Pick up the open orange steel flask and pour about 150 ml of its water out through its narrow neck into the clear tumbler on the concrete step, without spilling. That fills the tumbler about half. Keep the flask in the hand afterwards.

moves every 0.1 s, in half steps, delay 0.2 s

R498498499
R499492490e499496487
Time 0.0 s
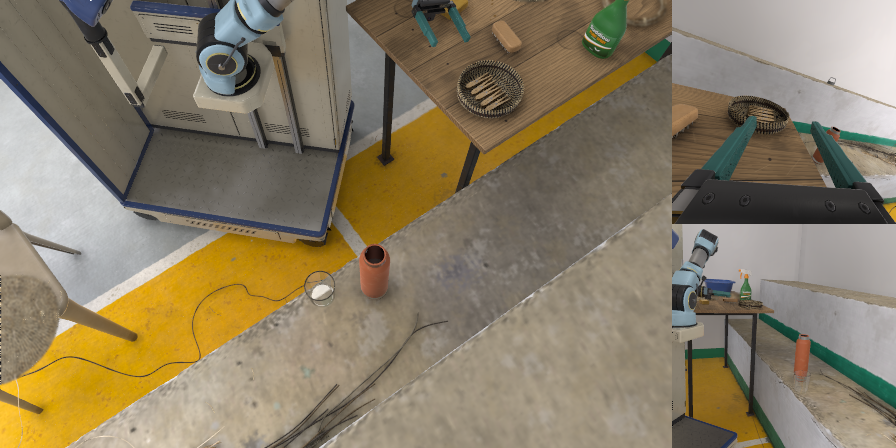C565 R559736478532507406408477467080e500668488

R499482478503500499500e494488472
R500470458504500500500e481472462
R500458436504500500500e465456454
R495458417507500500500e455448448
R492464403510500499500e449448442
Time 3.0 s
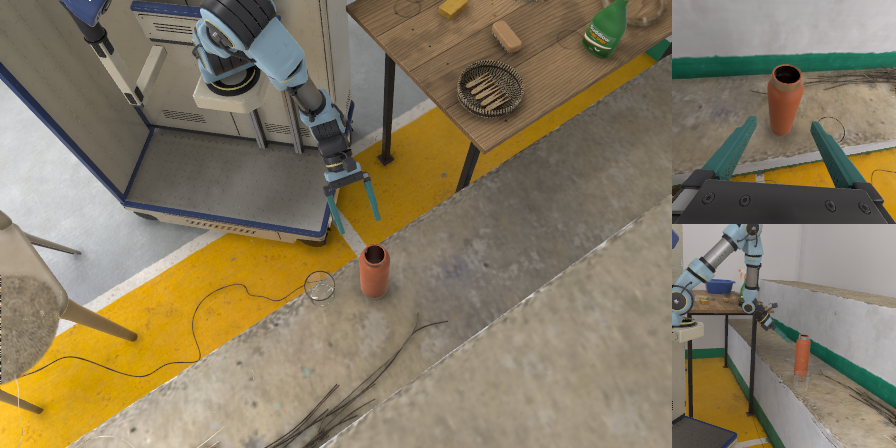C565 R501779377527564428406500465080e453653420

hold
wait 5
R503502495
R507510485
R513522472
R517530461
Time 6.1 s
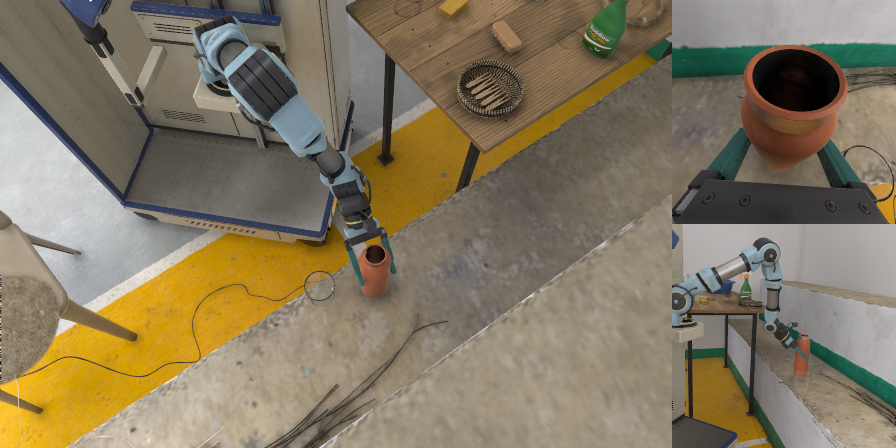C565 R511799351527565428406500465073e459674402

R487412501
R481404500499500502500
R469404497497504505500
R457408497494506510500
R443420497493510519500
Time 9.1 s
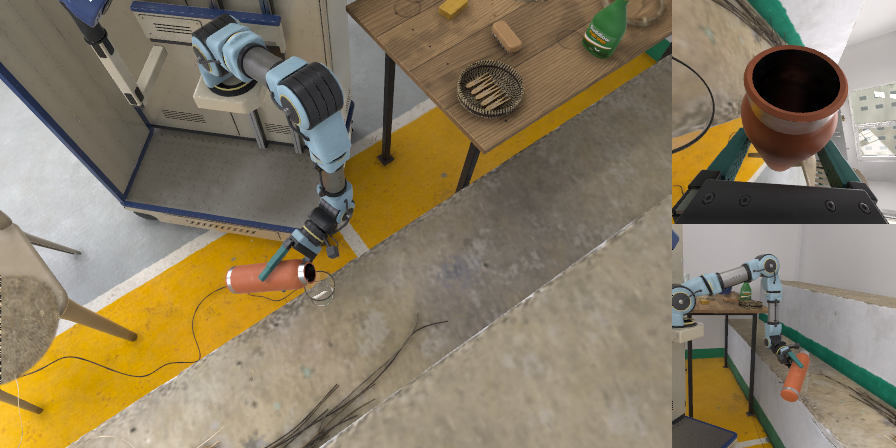C565 R445799348434531431452412506073e480691406

hold
hold
R499498502501500506500
R499502502501500510500
R496510502502500515500
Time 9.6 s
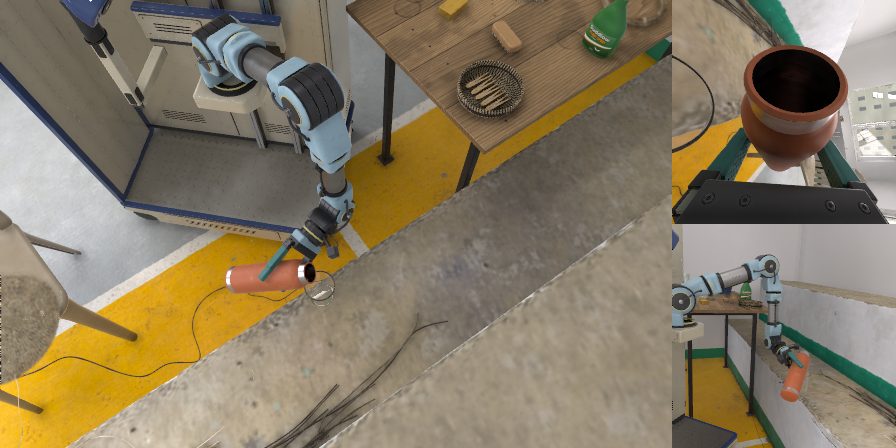C565 R445799348434530431453412506073e480691406

R496514502502500520500
R496510502503500525500
R499504502504498528500e518544497
R499494502504498531500
R499486502504500531500
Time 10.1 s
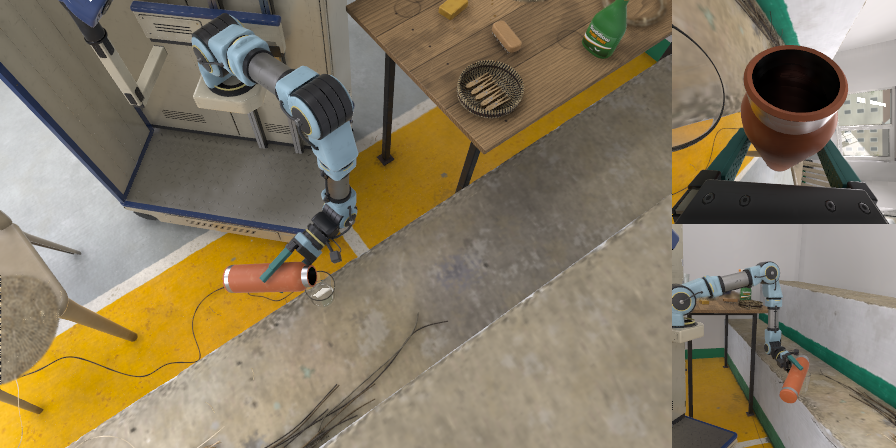C565 R444802349430520432469405504073e485702405

R500482500502500527500
R500482500502500523500
R502486501502500515500
R502490501501500510500
R500492500
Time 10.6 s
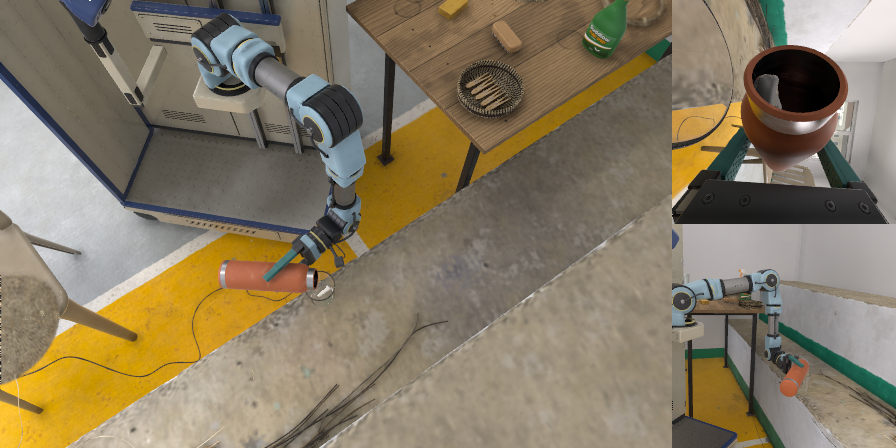C565 R444800349427505432492400501073e489708406

hold
hold
hold
hold
hold
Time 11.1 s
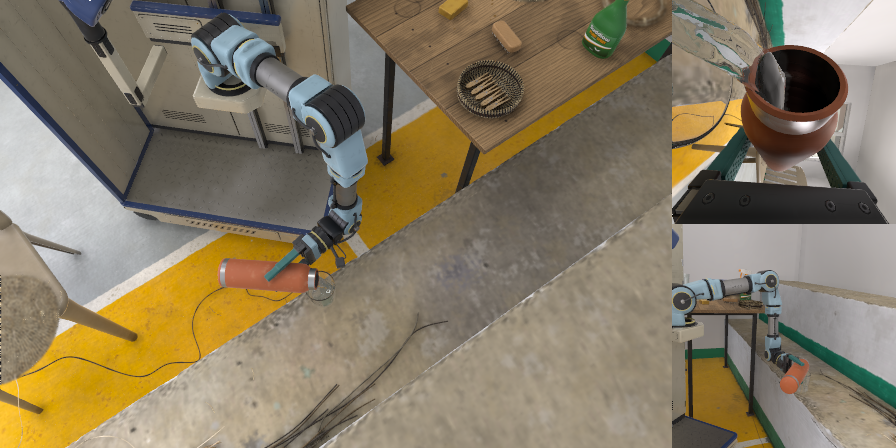C565 R444799349427504432494400501073e489708407

hold
hold
hold
hold
hold
